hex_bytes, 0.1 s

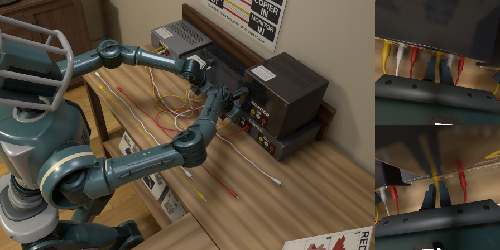R 200 948 913, 40 87 28, 57 0 -82, 11. L 108 948 1048, 40 87 29, 58 0 -81, 11. Base. Camera 993, 1 73 68, 100 -2 0

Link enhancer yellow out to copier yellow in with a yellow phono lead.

7F47FF7F8800800800FF47F980080A8117DE7EDFFF804800800
